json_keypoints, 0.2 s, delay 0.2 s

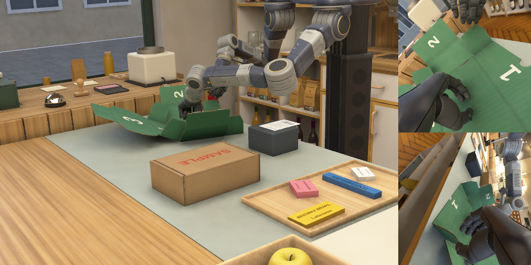R 385 -145 898, 54 1 -84, -2 100 0, 22, tips 15 28 124, 21 66 125, 4 66 125, -13 66 122, -28 68 109. L 514 7 816, 0 -1 -100, -2 100 -1, 19, tips 16 -32 123, 23 -64 125, 6 -67 124, -10 -40 63, -21 -39 57. Base. Camera 956 1789 1338, -24 -93 -28, -96 26 -5
{"right": {"points": [319.9, -146.2, 998.7, 385.1, -165.9, 897.7, 384.2, -123.6, 897.7], "thumb": [15.0, 28.2, 124.0], "index": [21.2, 65.5, 125.2], "middle": [3.9, 65.6, 125.1], "ring": [-12.6, 66.2, 121.7], "little": [-27.6, 68.1, 109.2]}, "left": {"points": [513.6, 8.2, 936.4, 513.6, 25.9, 816.1, 514.3, -12.9, 816.6], "thumb": [15.6, -31.7, 122.6], "index": [23.4, -64.3, 124.5], "middle": [6.2, -66.5, 124.5], "ring": [-10.0, -40.3, 63.5], "little": [-21.3, -39.1, 57.3]}, "base": [0.0, 0.0, 0.000]}

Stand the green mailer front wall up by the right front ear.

{"right": {"points": [323.2, -146.3, 996.1, 387.5, -165.8, 894.4, 386.4, -123.5, 894.4], "thumb": [15.1, 28.0, 124.0], "index": [21.2, 65.6, 125.1], "middle": [3.6, 65.3, 125.0], "ring": [-12.6, 66.0, 121.6], "little": [-27.6, 68.3, 109.3]}, "left": {"points": [513.6, 9.4, 921.7, 513.3, 30.0, 801.7, 514.1, -11.4, 801.7], "thumb": [15.6, -29.7, 123.6], "index": [23.7, -65.8, 125.2], "middle": [6.2, -65.5, 124.5], "ring": [-10.0, -40.3, 62.6], "little": [-21.3, -40.0, 56.2]}, "base": [-0.1, 0.0, 0.000]}
